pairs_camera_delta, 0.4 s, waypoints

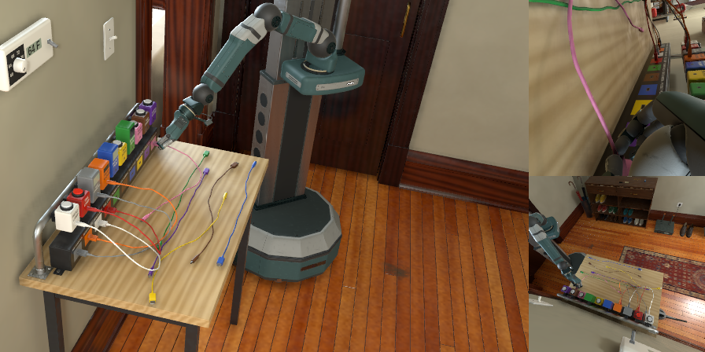R -366 -105 2244, -68 55 48, -19 50 -84, 0, tips 18 38 105, 19 57 106, 7 43 72. Base. Camera 1216, 11 -83 -55

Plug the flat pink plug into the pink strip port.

position x=+4 y=+2 z=-2 rotation rx=+0.2 ry=-0.4 rz=-0.2 thumb thumb_x=-1 thumb_y=+2 thumb_z=+0 index index_x=+0 index_y=-1 index_z=+0 middle middle_x=+0 middle_y=+0 middle_z=-4 | base forward=+0 left=+0 turn_left=-0.1
